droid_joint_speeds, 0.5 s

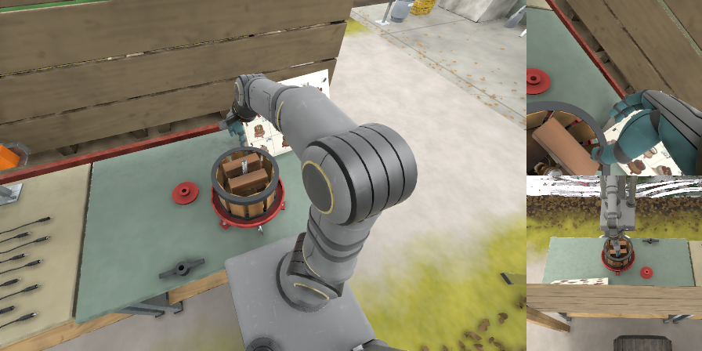R joints -47 0 -45 112 7 39 -10, 471 48 282, -13 0 -99, 98 16 -13, 50, tips 13 8 105, 20 70 105, 5 71 105. Torso joints 586. Base. Camera 7 134 747, 54 -20 -82, -34 -94 0

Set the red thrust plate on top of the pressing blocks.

[-0.03, 0.69, 0.27, -0.38, 0.16, -0.29, 0.01, 0.38, 0.000, 0.000, 0.000, 0.000, 0.000, 0.000, 0.000, 0.000, 0.000, 0.000, 0.000, 0.000, 0.000]
